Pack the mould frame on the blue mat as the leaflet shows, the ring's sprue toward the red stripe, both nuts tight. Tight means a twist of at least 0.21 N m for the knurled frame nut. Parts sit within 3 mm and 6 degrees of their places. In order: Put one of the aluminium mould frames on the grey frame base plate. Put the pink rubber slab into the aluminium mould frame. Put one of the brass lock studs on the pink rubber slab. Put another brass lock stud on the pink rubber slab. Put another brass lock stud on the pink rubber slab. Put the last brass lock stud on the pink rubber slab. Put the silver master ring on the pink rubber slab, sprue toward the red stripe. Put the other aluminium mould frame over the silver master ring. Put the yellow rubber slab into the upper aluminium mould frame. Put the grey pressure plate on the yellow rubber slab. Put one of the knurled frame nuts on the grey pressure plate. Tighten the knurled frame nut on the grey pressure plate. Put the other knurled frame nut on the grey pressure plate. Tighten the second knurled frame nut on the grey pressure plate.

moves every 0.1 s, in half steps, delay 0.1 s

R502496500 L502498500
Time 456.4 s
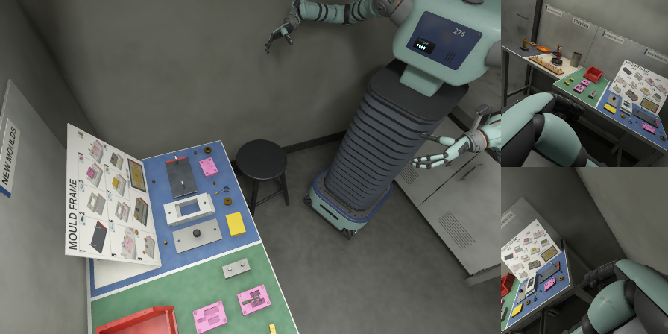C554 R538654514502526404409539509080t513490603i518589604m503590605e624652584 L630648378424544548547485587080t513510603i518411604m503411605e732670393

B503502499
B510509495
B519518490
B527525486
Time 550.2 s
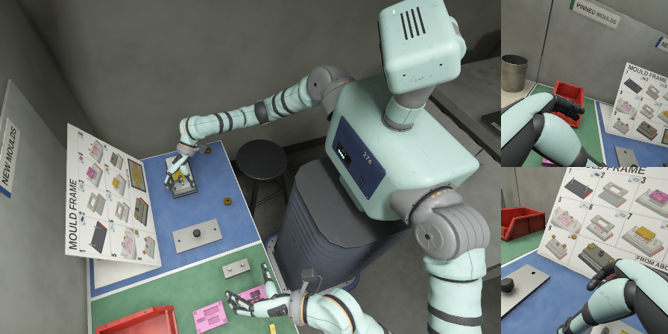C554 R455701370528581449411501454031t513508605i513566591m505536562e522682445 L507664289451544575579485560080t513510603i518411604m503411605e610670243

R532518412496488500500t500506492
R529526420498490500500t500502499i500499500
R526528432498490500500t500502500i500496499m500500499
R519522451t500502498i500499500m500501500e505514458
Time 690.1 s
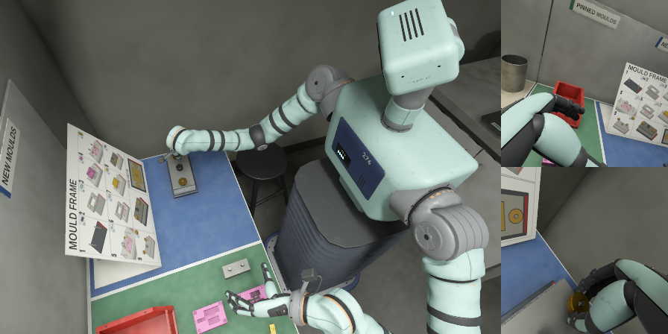C554 R442705410501600500454500589020t511523604i521555606m505556605e518686417 L507664290451544575579485560080t513510603i518411604m503411605e610670243

R502496500500550500500
R502496502500548500500t509525491m500487495
R504496502500542500500
R506496502500534500500m499485494
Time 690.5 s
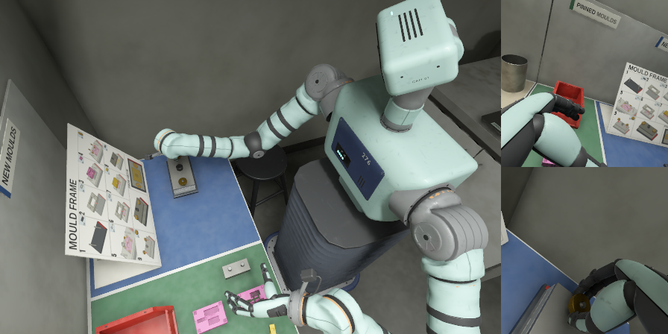C554 R441706410500600499487501599019t510524604i520554605m506558606e514682405 L507664289451544575579485560080t513510603i518411604m503411605e610670243

R508496501502520500500
R508496501502508500500t509523491
hold
hold
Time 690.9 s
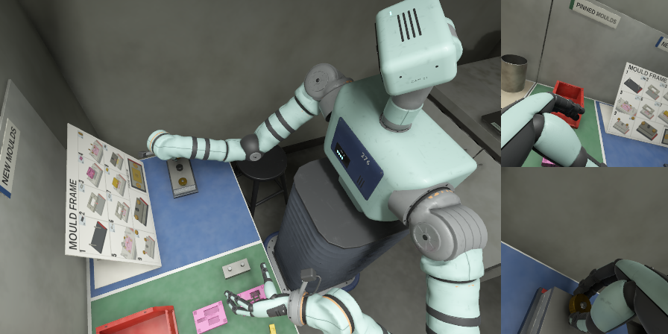C554 R441706410500600500503500600018t509525604i520553605m506558606e512679401 L507664290451544575579485560080t513510603i518411604m503411605e610670243

R504494500500500500500t511523491m498483493
hold
hold
hold
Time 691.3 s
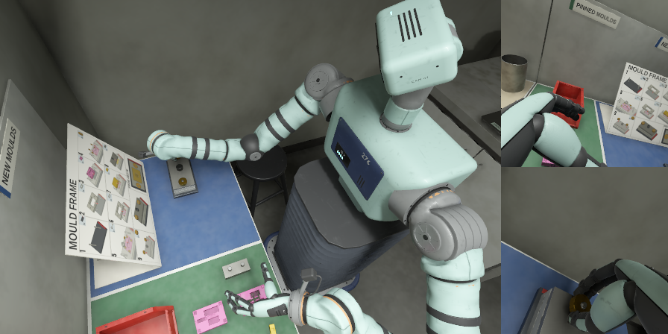C554 R441705410500600500502500600018t510525604i520553605m506559606e512678401 L507664290451544575579485560080t513510603i518411604m503411605e610670243

R508496503500496500500t506514496i499495499m499490497
R510496503500490500500t501502500i500499500m500498500
R510496503498480500500t499499500i500501500m500501500
R508498503498470500500t499499500i499501500m500501500
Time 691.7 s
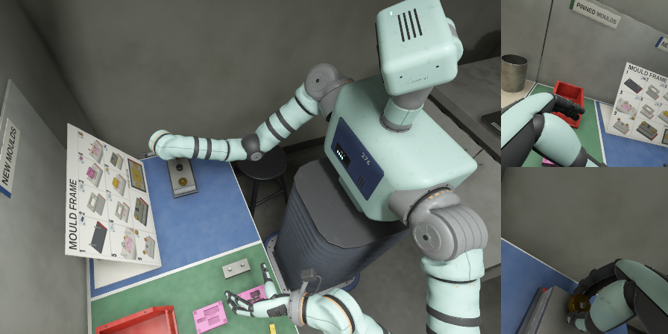C554 R441705410500600500496500600021t511523604i521555605m506559606e513680402 L507664289451544575579485560080t513510603i518411604m503411605e610670243

R506498500500458500500t499499499i499501499m500502499
R504498502500448500500t499498500i499501500m500503500
R504498502500452500500t500493500i500505500m500505500e512516563
R502498502500462500500t501493500i500506500m500502500
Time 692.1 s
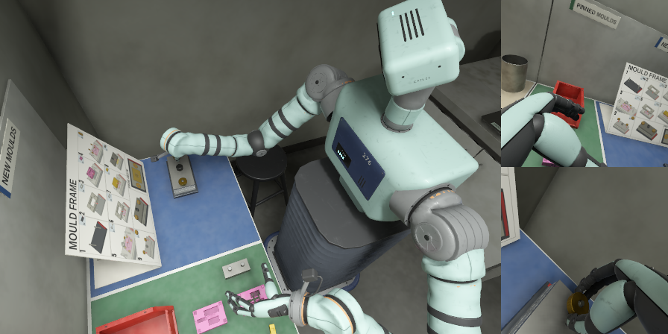C554 R442705410500600500464500593026t511521604i520558605m506562606e517685411 L507664289451544575579485560080t513510603i518411604m503411605e610670243

R502498500498478498500t501495500m500500499
Rt501499500i500501500
R502498500500498500500t501501500
Rt501504500i500498500m500497500
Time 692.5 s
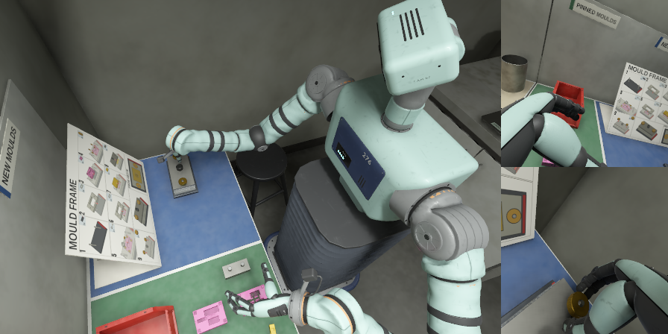C554 R442705410501600500452501588034t512516604i520563605m506563605e518686418 L507664289451544575579485560080t513510603i518411604m503411605e610670243

Rt501505500i500495500m500495500
hold
Rt500504500i500495500m500495500
Rt500504500i500495500m499500500
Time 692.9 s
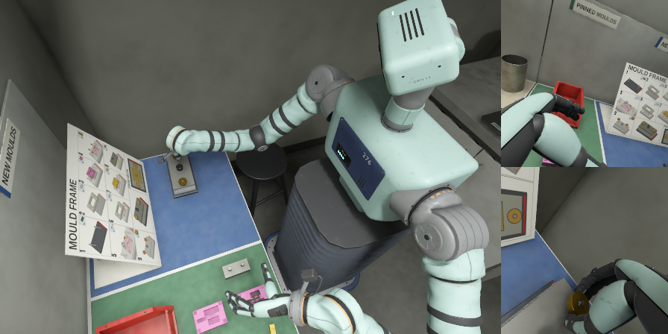C554 R442705410501600500452500588026t513520604i520558605m506559605e518686418 L507664289451544575579485560080t513510603i518411604m503411605e610670243

Ri499500500
Rt500504499i499498499m500497499
Rt501512497i499493498m500492498
R502496502500502500500t502516495i499490497m500490497
R502496502500512500500
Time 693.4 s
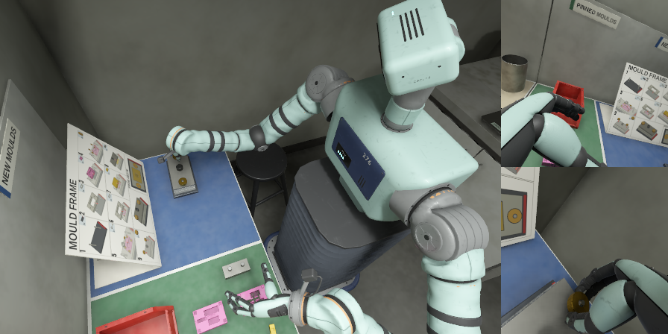C554 R442706410501600500452500588022t513523604i520557605m505557605e518686418 L507664289451544575579485560080t513510603i518411604m503411605e610670243

R502496500500524500500t502517495i498490498m500491497
R502496500500534500500
R502496500500540502500t502519494i498490497m499489496
R502496500500542502500t503521492i498489496m499488495
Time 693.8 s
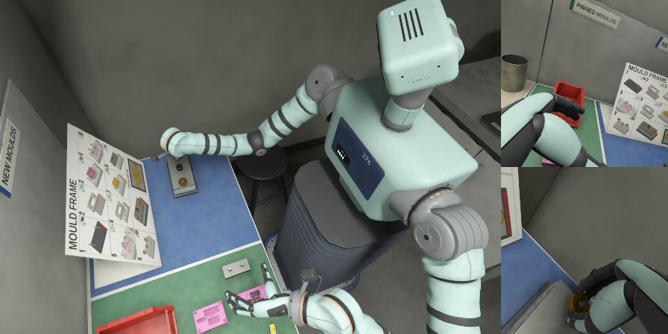C554 R442706410501600500470500596020t511523604i520555605m506557605e517685411 L507664289451544575579485560080t513510603i518411604m503411605e610670243

R504496500500542500500t505522492m499487495
R506496500500538500500t507522492
R506496500502530500500
R506496500500518500500i498491497m499485494
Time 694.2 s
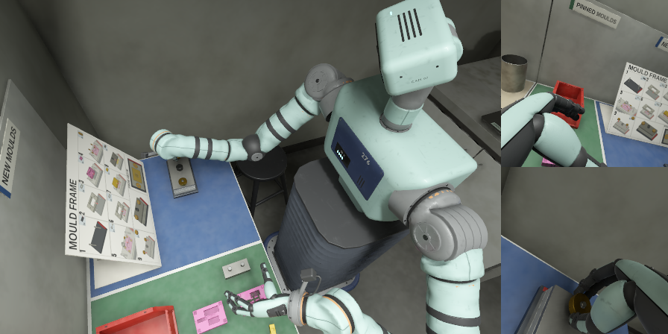C554 R441706410500600499499501600019t509524604i520554605m506558606e514680402 L507664290451544575579485560080t513510603i518411604m503411605e610670243

R508496501
R508496501500502500500t510521493
hold
hold
R504496500500500500500
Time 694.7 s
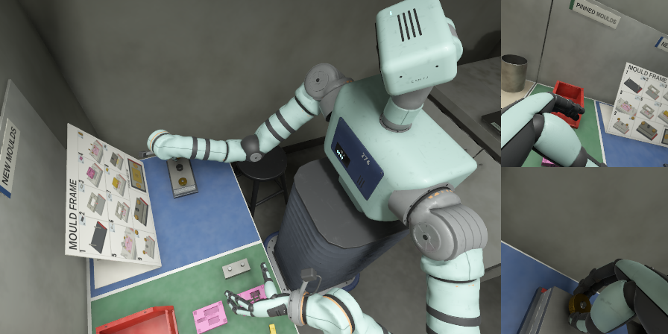C554 R441706410500600500503500600019t509524604i521554604m507558606e513679400 L507664290451544575579485560080t513510603i518411604m503411605e610670243

Rt510522492
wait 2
Rt506513496i499495499m498490497
Rt501502500i500499500m500498500
Rt500499500i500501500m500501500
Rt500499500i500502500m500501500
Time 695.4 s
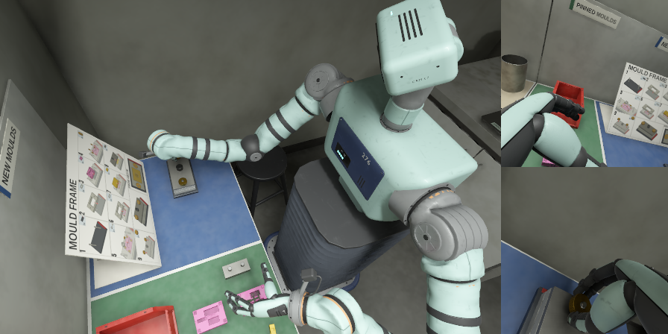C554 R441705410500600500502500600020t510524604i521554605m506559606e513679400 L507664290451544575579485560080t513510603i518411604m503411605e610670243

Rt500498500i499502500m500502500
Rt500498500i499502500m500502500
Rt501492500i500507500m500507499
Rt502492500i499510500m499505499
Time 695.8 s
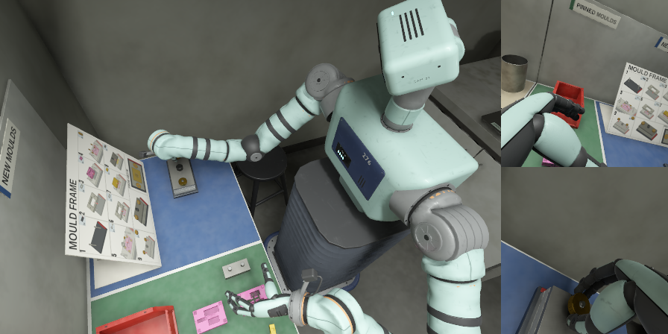C554 R441705410500600500503500600025t510521604i521557605m507561606e513678400 L507664289451544575579485560080t513510603i518411604m503411605e610670243

Ri499509500m499503499
Ri499503500m499500500
R502496502500496500500t501499500
R504492502500488500500
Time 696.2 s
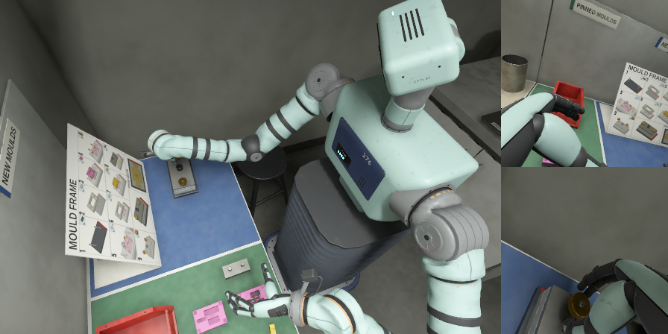C554 R441705410500600500503500600039t512514604i520567605m506566605e513678400 L507664289451544575579485560080t513510603i518411604m503411605e610670243

R504488502500476500500
R504482502500468500500
R502480502500464500500
R502480502500462500500
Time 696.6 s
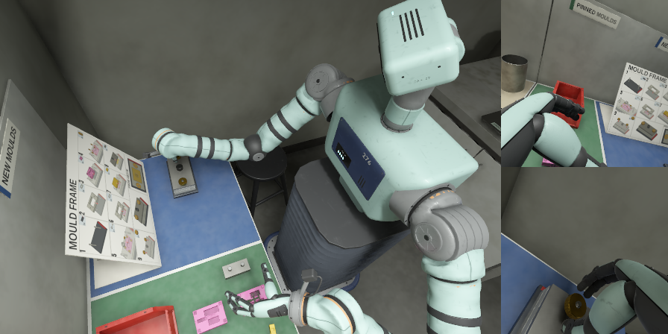C554 R442703410500600500486500599039t512514604i520566605m505566605e515681403 L507664289451544575579485560080t513510603i518411604m503411605e610670243

R502484502500468500500
R502490502498482500500
hold
hold
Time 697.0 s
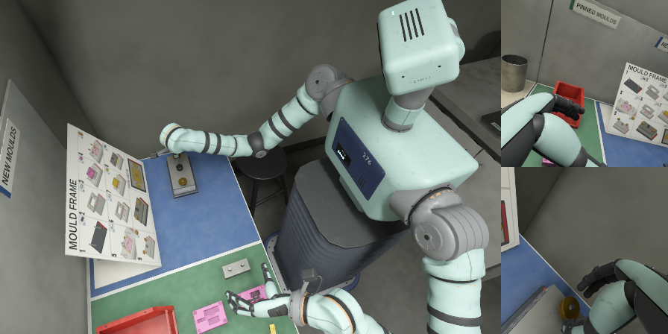C554 R442700410500600500465500594039t512514604i520565605m505566605e517684409 L507664289451544575579485560080t513510603i518411604m503411605e610670243

hold
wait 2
R500498504
hold
hold
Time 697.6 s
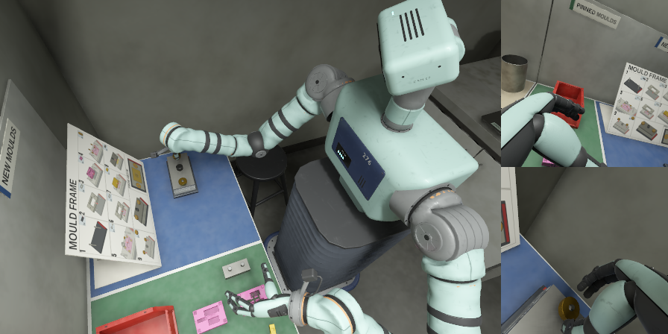C554 R442700410501600500465500594039t512514604i520566605m505566605e517684409 L507664289451544575579485560080t513510603i518411604m503411605e610670243

hold
R507486486500490500500e500502502
R514476467500478500500e506504500
R524476437500458500500
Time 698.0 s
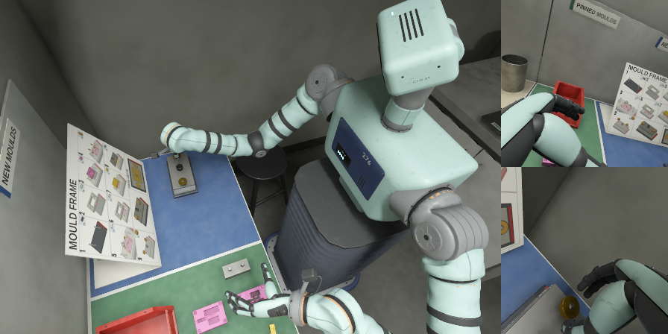C554 R442699408501600500459500591039t512514604i520565605m505566605e517684409 L507664289451544575579485560080t513510603i518411604m503411605e610670243

R534482414500442500500
R536496408500438500500
R534506412498440500500e513512523
R524514435498454500500
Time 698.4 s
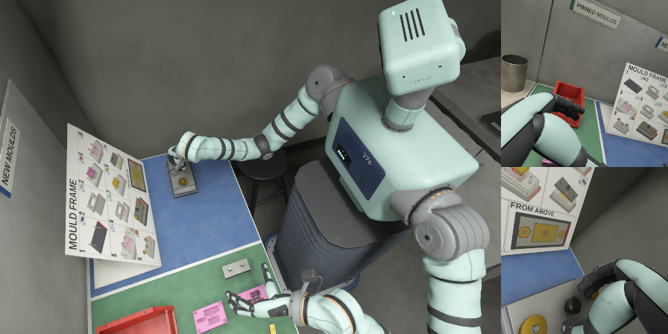C554 R449697389500600501426500567039t512514604i520565605m505566605e521688409 L507664289451544575579485560080t513510603i518411604m503411605e610670243

R514520463498472498500
R507512484498488498500
R504502496498496500500
hold
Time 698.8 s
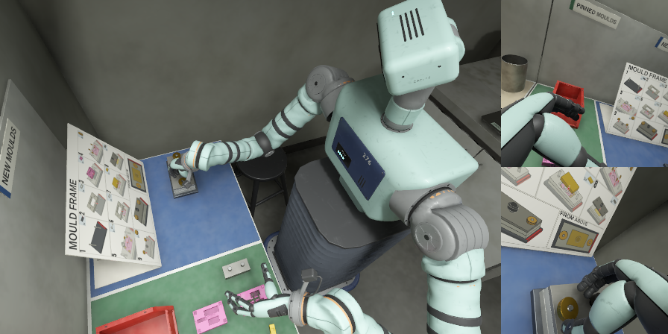C554 R452700382501600500415500552039t512514604i520565605m505566605e523689413 L507664289451544575579485560080t513510603i518411604m503411605e610670243

R502496502500500500500
hold
hold
R500510502t500502500i500498500m500498499
R500520502t501505500i500497500m500497499
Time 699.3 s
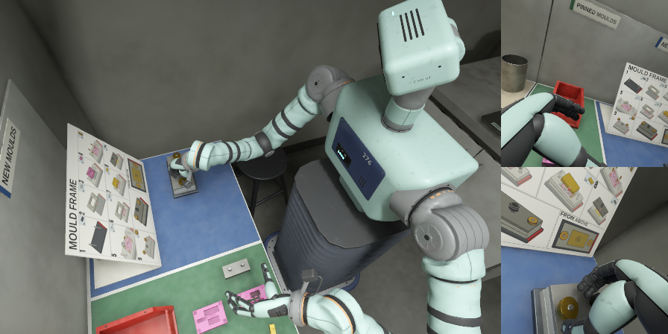C554 R452700382500600500415500552039t512514604i520565605m505566605e523689414 L507664289451544575579485560080t513510603i518411604m503411605e610670243

R500522502t500501500i500498500m500498500
R500520502t501506500i500497500m500497500
R500512502t500499500i500500501m500500501
R502502502i500501500
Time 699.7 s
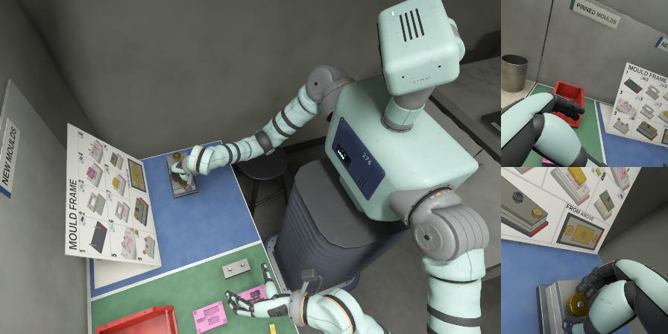C554 R451705382501600500415500552032t513518604i520562605m505562605e523689416 L507664289451544575579485560080t513510603i518411604m503411605e610670243

Ri500501500m500501500
hold
Rt500502500i500497500m500496500
Rt500504500i500495500m500495500
Ri500495500m500495500
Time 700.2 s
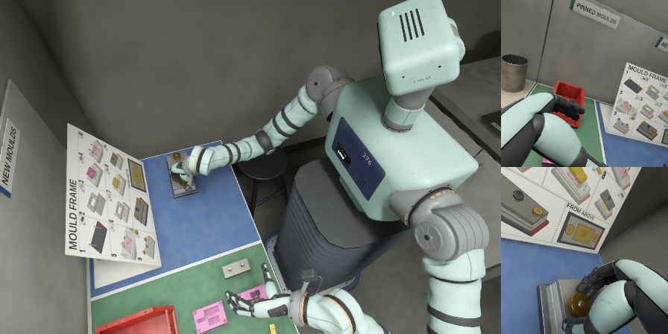C554 R452706382501600500415500552032t513517604i520562605m505562605e523689416 L507664289451544575579485560080t513510603i518411604m503411605e610670243

Rt500504500i500495500m500495500
Rt500503500i500495500m500495500
Rt500503500i500495500m500495500
Rt499500500i500499500m500499500
Rt501509498i499496499m500495498
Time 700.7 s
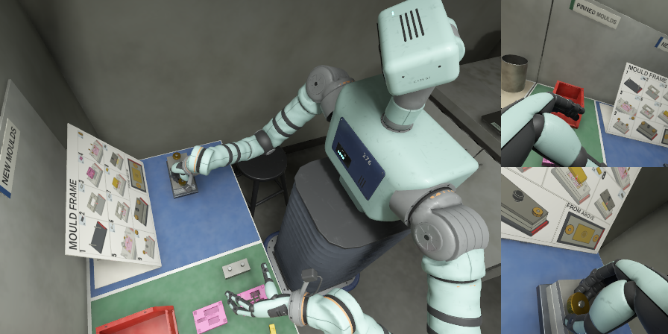C554 R451706382500600500415500552023t513520604i520556606m505556606e523689416 L507664289451544575579485560080t513510603i518411604m503411605e610670243

Rt501518495i499492497m499491496
Rt502524492i498488496m499488495
R502496502500502500500
R502496502500512500500t502523492i498488496m500487495
R502496502500526500500t500516496i499491498m500491497
R502496500500536500500t501515496
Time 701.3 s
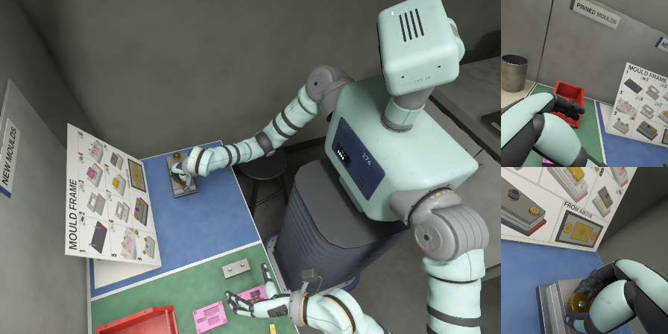C554 R451706382501600500418500558020t513522604i520555605m505555605e524690414 L507664289451544575579485560080t513510603i518411604m503411605e610670243

R502496500500542500500t502518495m500489496e499492448
R502496500500546500500t504521493i498490497m500488495
R504498502500544500500t505522492i498489496m499486494
R504496502500538502500t507522492
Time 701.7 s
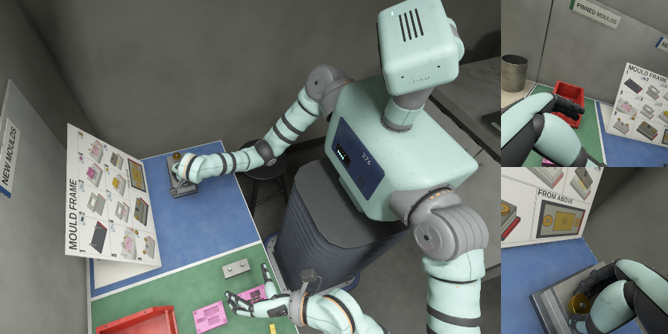C554 R451706381501600500440501580019t509523604i520553605m506557606e524688403 L507664289451544575579485560080t513510603i518411604m503411605e610670243

R506496502502532500500i498491497m498485494
R506496502502520500500t510521493m499484493
hold
hold
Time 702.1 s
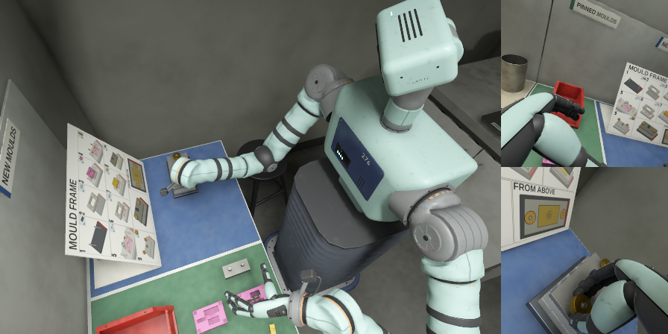C554 R451706381500600500456500590018t508524603i520553605m507558606e524686394 L507664289451544575579485560080t513510603i518411604m503411605e610670243

hold
Rt511521493i498490497m497483493
hold
R504496502500500500500
hold
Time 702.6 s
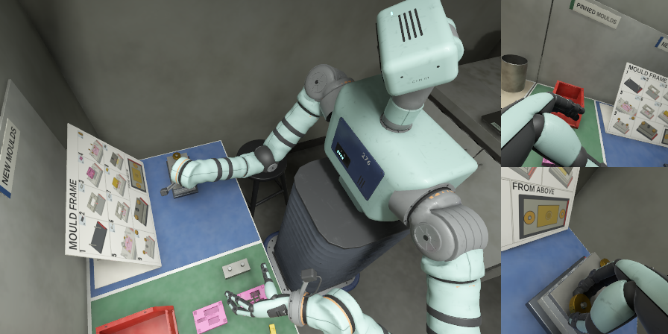C554 R451706381500600500456500590019t510524604i521553605m506558606e524686394 L507664289451544575579485560080t513510603i518411604m503411605e610670243

R504496502
hold
Rt509518494i498492497m499485494
Rt504508498i499497499m500494498
Rt500499500i500501500m500501500
Ri500501500
Rt500498500i500501500m500501500
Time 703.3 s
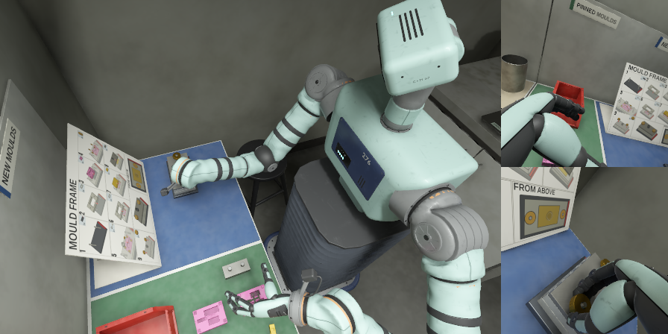C554 R451706381500600500455500589021t511523604i521554605m506560606e524686395 L507664289451544575579485560080t513510603i518411604m503411605e610670243

Rt500498500i500502500m500501500
Rt500495500i500504500m500504500
Rt501492500i500511499m500508499
Ri499512499m500506499
Ri499507500m500501499
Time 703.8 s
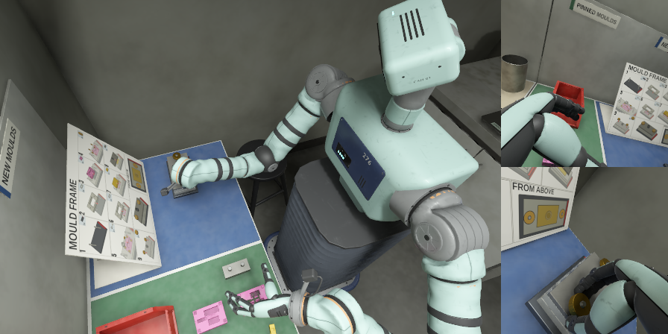C554 R451705381500600500456500590031t511518604i521559605m506564606e524686394 L507664289451544575579485560080t513510603i518411604m503411605e610670243

Rt501498500i499501500
R502494502500492500500
R504490504500480500500
R504486504498472500500
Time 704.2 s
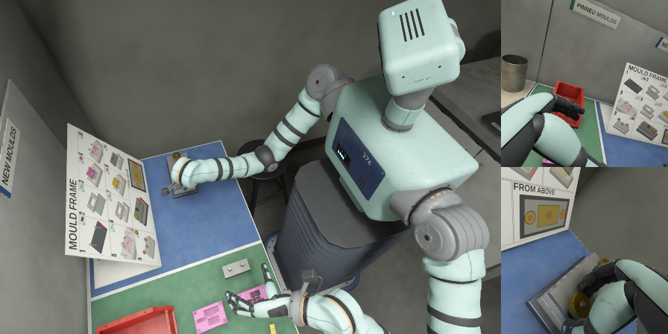C554 R451705381500600501453500589039t512514604i520566605m505566605e524686395 L507664289451544575579485560080t513510603i518411604m503411605e610670243

R502482502498466500500
R502480502500462500500
R500480502500462500500
R500486502500474500500e492502534
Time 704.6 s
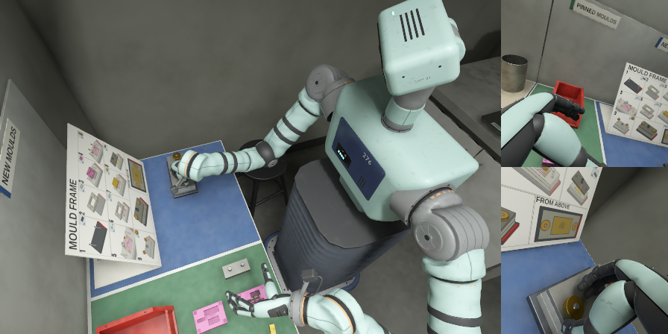C554 R452702381500600500433500574039t512514604i520565605m505565605e524688402 L507664289451544575579485560080t513510603i518411604m503411605e610670243

R502494502e493498518
hold
hold
R506480504492494505500
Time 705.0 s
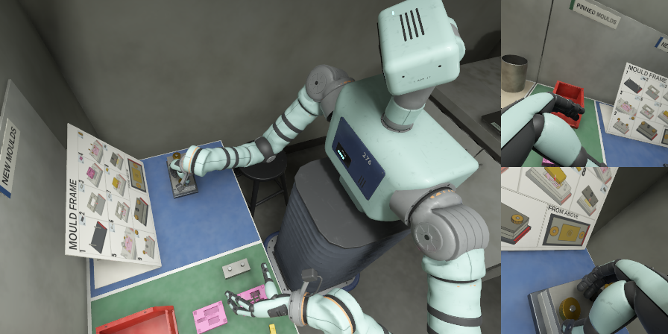C554 R451701381500600501425500566039t512514604i520565605m505565605e523688407 L507664289451544575579485560080t513510603i518411604m503411605e610670243

R513462509483486511500
R533452518471478518500
R552446525461470522500e543528583
R562446528458468523500e548524595
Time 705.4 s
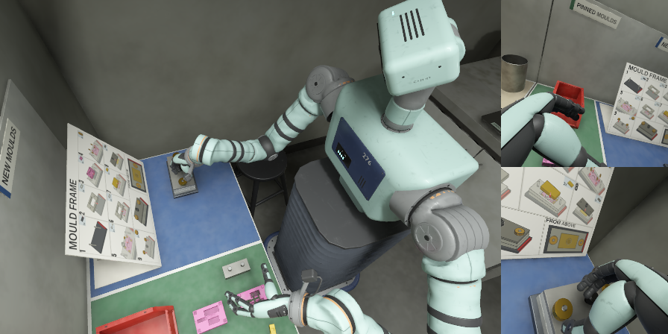C554 R455694383493599487418501558039t512514604i520565605m505565605e527691413 L507664289451544575579485560080t513510603i518411604m503411605e610670243

R560450526461470522500e552516590
R547460519469476516500
R531472510479484511500
R516484505490492505500
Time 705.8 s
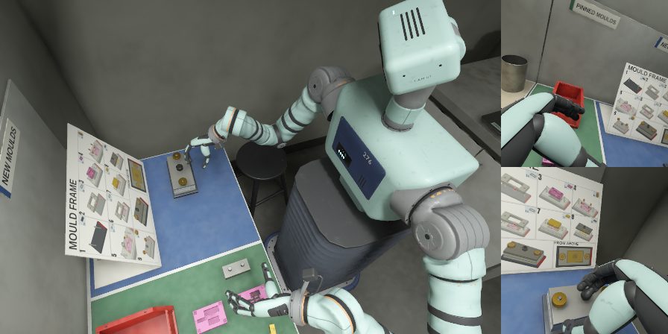C554 R466684387483589458408500538039t512514604i520565605m505565605e538695431 L507664290451544575579485560080t513510603i518411604m503411605e610670243

hold
hold
hold
R502498502
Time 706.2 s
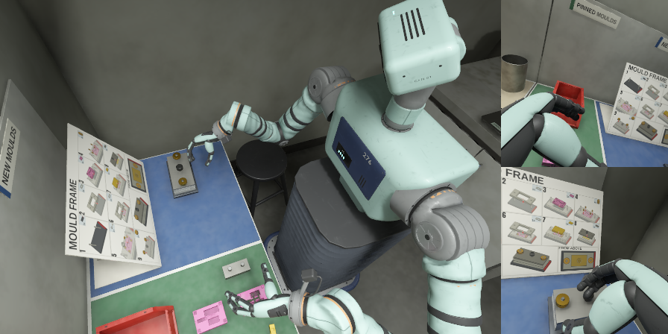C554 R468682387483587454406500535039t512514604i520565605m505565605e540695433 L507664289451544575579485560080t513510603i518411604m503411605e610670243

hold
hold
hold
hold
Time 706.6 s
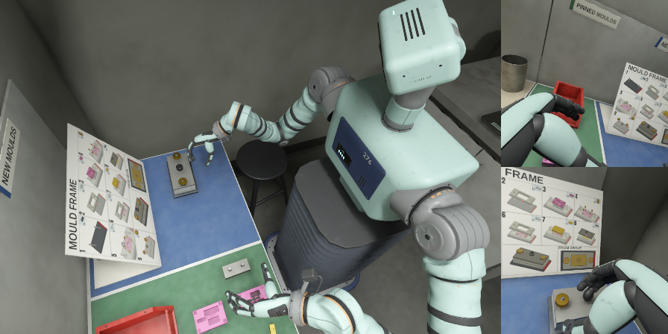C554 R468682387483587454406500535039t512514604i520565605m505565605e540695433 L507664289451544575579485560080t513510603i518411604m503411605e610670243

hold
hold
